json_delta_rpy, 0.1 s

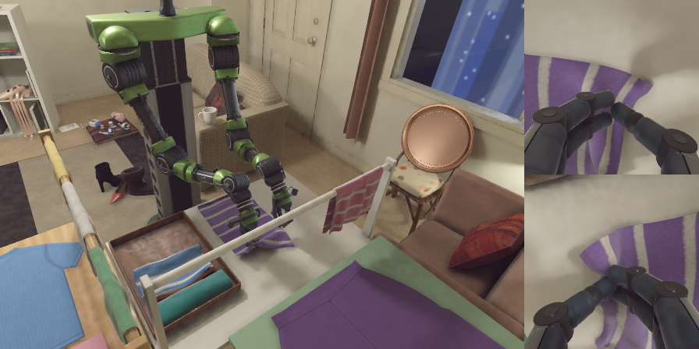R 717 -61 69, 17 0 -99, -98 7 -17, 0, tips 0 -4 146, 12 5 147, -12 5 148. L 712 98 75, 17 0 -99, 99 2 17, 0, tips 0 8 144, 12 -6 146, -12 -6 146. Base. Camera 1386 -563 1004, -63 50 -59, 60 80 5

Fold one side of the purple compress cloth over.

{"right": {"position": {"x": 3.2, "y": 0.2, "z": -3.5}, "rotation": {"roll": -0.2, "pitch": 0.8, "yaw": 0.0}}, "left": {"position": {"x": 3.5, "y": -0.1, "z": -1.6}, "rotation": {"roll": 0.0, "pitch": 0.8, "yaw": 0.0}, "grip": 0.07, "thumb": {"thumb_x": 0.0, "thumb_y": 1.4, "thumb_z": 0.1}, "index": {"index_x": 0.0, "index_y": -1.3, "index_z": 0.1}, "middle": {"middle_x": 0.0, "middle_y": -1.5, "middle_z": 0.1}}}
